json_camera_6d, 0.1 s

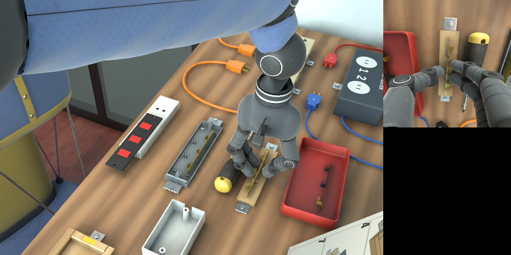R 134 75 822, 0 71 70, -90 -30 31, 12, tips 0 -18 177, 15 17 178, -15 17 178. Base. Camera 660, 1 -71 -70
{"arm": {"position": [0.134, 0.075, 0.822], "rotation": [-0.433, 0.633, -0.641, -0.901, -0.304, 0.309], "gripper": 0.012, "thumb": [0.000, -0.018, 0.177], "index": [0.015, 0.017, 0.178], "middle": [-0.015, 0.017, 0.178]}, "base": [0.000, 0.000, 0.000]}

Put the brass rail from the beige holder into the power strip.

{"arm": {"position": [0.134, 0.076, 0.822], "rotation": [-0.433, 0.633, -0.641, -0.901, -0.304, 0.309], "gripper": 0.009, "thumb": [0.000, -0.016, 0.177], "index": [0.015, 0.014, 0.178], "middle": [-0.015, 0.014, 0.178]}, "base": [0.000, 0.000, 0.000]}
